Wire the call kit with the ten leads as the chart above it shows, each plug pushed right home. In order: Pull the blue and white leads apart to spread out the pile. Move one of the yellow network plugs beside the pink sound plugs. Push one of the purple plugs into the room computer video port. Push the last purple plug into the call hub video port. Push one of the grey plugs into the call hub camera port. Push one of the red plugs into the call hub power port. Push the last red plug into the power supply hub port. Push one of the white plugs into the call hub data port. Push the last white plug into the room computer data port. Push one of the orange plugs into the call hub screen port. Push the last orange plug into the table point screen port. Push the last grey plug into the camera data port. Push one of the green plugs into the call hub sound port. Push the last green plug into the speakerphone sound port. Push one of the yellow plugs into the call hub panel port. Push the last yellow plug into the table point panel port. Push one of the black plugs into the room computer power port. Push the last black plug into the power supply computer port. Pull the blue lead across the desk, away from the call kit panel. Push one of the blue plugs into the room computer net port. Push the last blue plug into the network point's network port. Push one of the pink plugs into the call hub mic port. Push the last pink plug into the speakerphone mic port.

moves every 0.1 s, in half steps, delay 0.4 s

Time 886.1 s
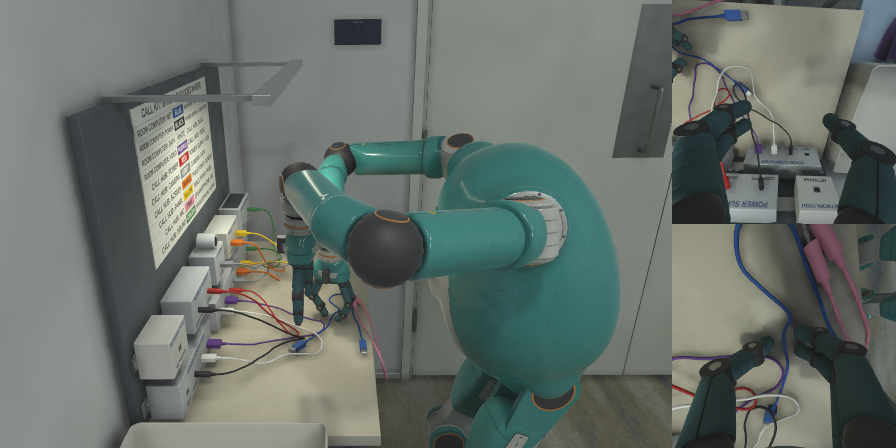C522 R494666520501600501595500468021t500481645i512518647m488518647e500590592 L480624462498600500500500400077t500552646i512458647m488456647e512565394

Rt500504500i500495500m500495500 Lt500488500i500510500m500513500
Rt500504500i500495500m500495500 Lt500488500i500505500m500506500
Rt500504500i500495500m500495500 Lt500488500i500504500m500505500
Rt500504500i500495500m500495500 Lt500491500i500501500m500501500
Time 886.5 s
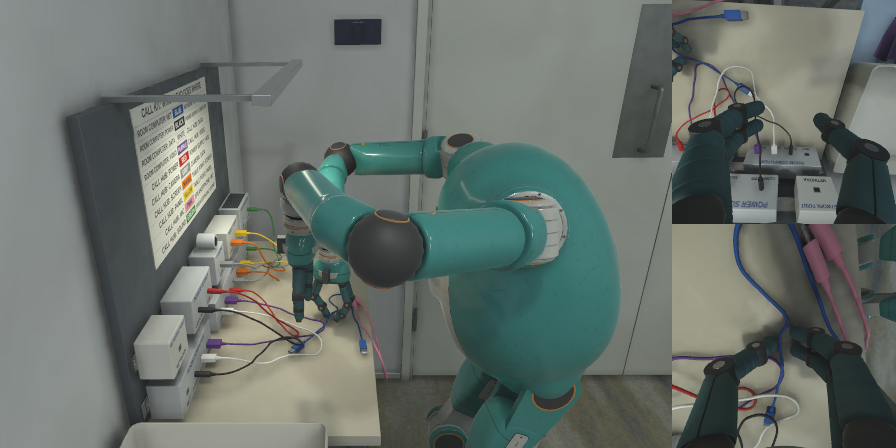C522 R494666520501600501595500468012t500485645i512514646m488514646e500590592 L480624462498600500500500400052t500541646i512473647m488470647e512565394

Rt500504500i500495500m500495500 Lt500493498i500507498m500508498
Rt500505500i500495500m500495500 Lt500498500i500501500m500501500
Rt500506500i500494500m500494500 Lt500494499i500504499m500504499
Rt500502499i500493499m500493499 Lt500485496i500509497m500510497
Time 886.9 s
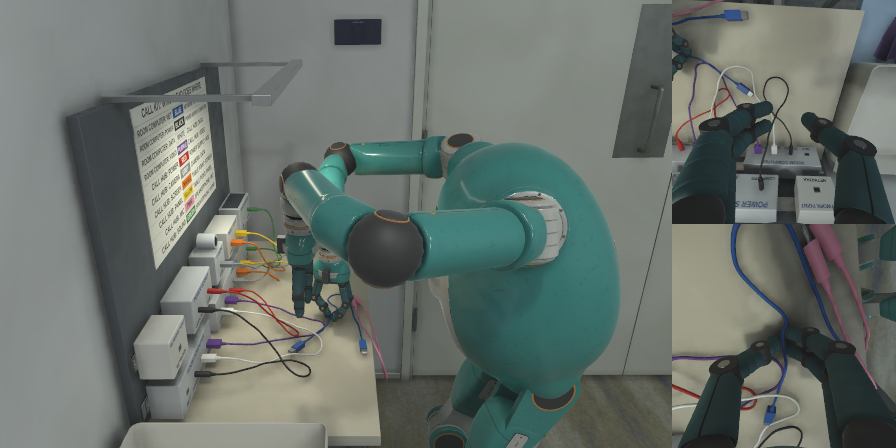C522 R494666520500600501595500468003t500489645i512509647m488508647e500590592 L480624462498600500500500400029t500527646i512480647m488480647e512565394

Rt500513494i500489495m500489495 Lt500500501i500499500m500499500
Rt500527484i500479488m500478488 Lt500503501i500495501m500496501
Rt500537474i500471481m500471481 Lt500506502
Rt500536475
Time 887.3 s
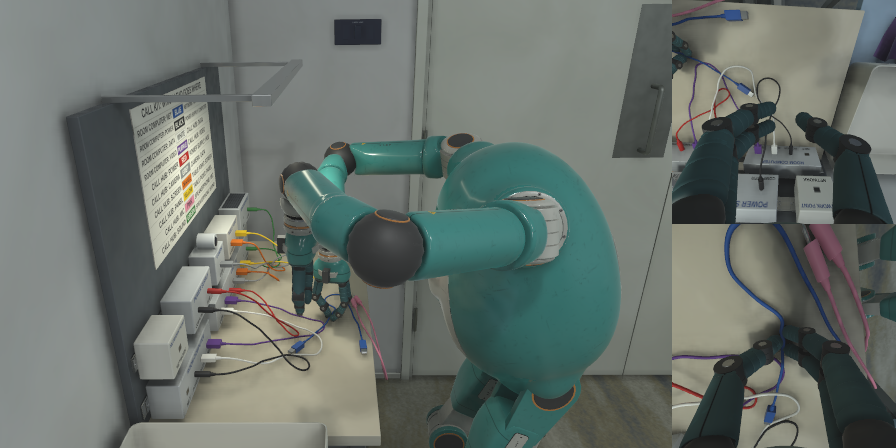C522 R494666520500600501595500468000t500490647i512506648m488506648e500590592 L480624462498600500500500400019t500520645i512484646m488484646e512565394

Ri500474484m500473483
Rt500531478 Lm500499500
hold
hold
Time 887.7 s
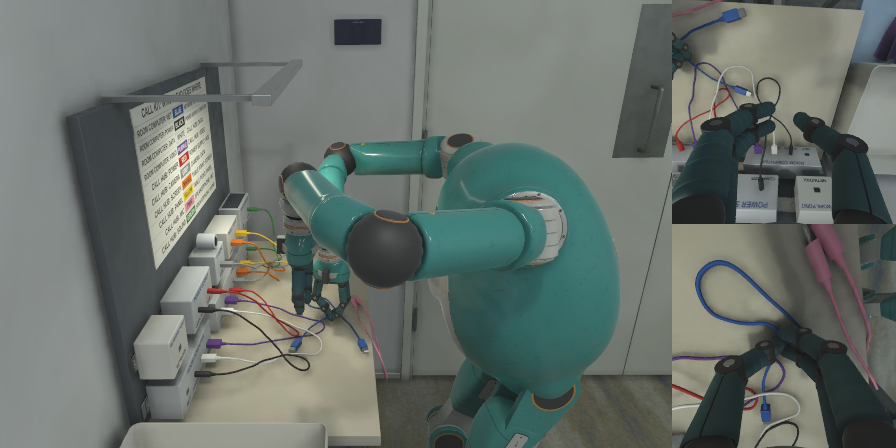C522 R494666520500600501595500468000t500494644i512501645m488502646e500590592 L480624462498600500500500400020t500519645i512482646m488483646e512565394

R504496512
R508494526
R511492534
R511494536
R513496536
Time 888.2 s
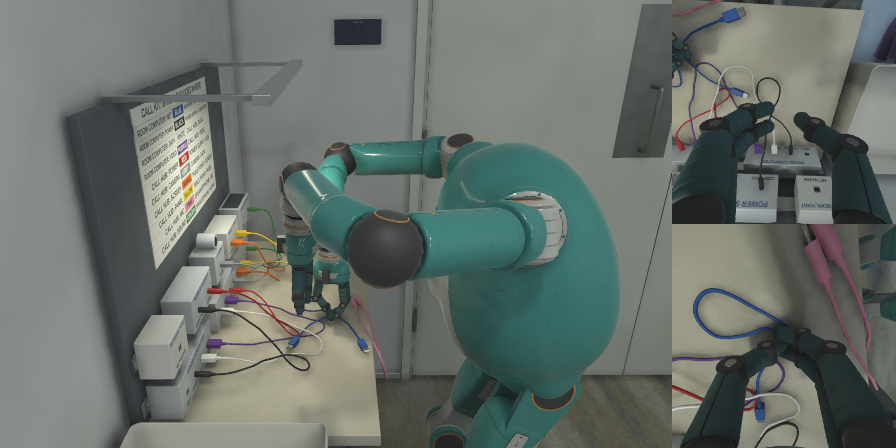C522 R494666520500600501595500468000t500496644i512500645m488501645e500590592 L480624462498600500500500400021t500520645i512481646m488482646e512565394

R513496536
R511496536
R509496536
R511496534
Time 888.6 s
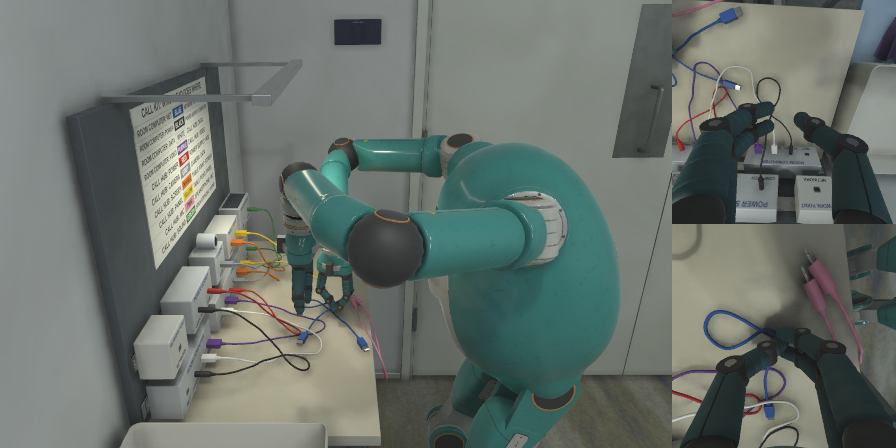C522 R496665527500600501595500468000t500496644i512500645m488501645e502589598 L480624462498600500500500400021t500520645i512481646m488482646e512565394

R510496530
R506498518
R502500508
hold
